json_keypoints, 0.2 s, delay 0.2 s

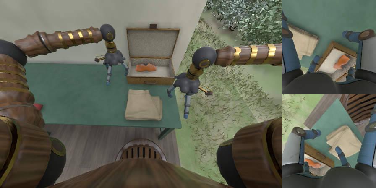R 438 -246 1037, 1 0 -100, 1 100 0, 77, tips 0 -48 179, 146 0 158, 0 49 179, -146 0 157. L 669 190 1028, 2 3 -100, 30 95 3, 119, tips 0 70 179, 146 0 157, 0 -69 179, -144 0 159. Base. Head 0 56. Camera 107 0 1551, 55 0 -83, 1 -100 0
{"right": {"points": [436.8, -246.4, 1156.9, 437.4, -294.5, 1036.7, 438.1, -197.1, 1037.1], "thumb": [0.0, -48.3, 178.9], "index": [146.1, 0.0, 157.6], "middle": [-0.2, 48.7, 179.1], "ring": [-145.5, -0.2, 157.5]}, "left": {"points": [666.3, 186.9, 1148.0, 690.0, 256.6, 1030.4, 647.9, 123.9, 1025.7], "thumb": [0.0, 69.6, 178.6], "index": [146.2, -0.1, 157.4], "middle": [0.1, -69.3, 179.0], "ring": [-144.1, 0.0, 159.4]}, "base": [0.0, 0.0, 0.000], "head": [0.005, 0.979]}

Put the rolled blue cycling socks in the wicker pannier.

{"right": {"points": [436.8, -246.3, 1156.8, 437.4, -294.6, 1036.6, 438.1, -197.1, 1036.9], "thumb": [0.0, -47.7, 178.7], "index": [145.3, 0.0, 158.1], "middle": [-0.2, 48.5, 179.2], "ring": [-145.3, -0.2, 157.7]}, "left": {"points": [638.2, 223.7, 1140.5, 641.9, 295.6, 1021.7, 637.2, 155.8, 1019.3], "thumb": [0.0, 69.4, 178.6], "index": [146.2, -0.1, 157.5], "middle": [0.1, -69.4, 178.9], "ring": [-146.5, 0.0, 157.0]}, "base": [0.0, -0.1, 0.000]}
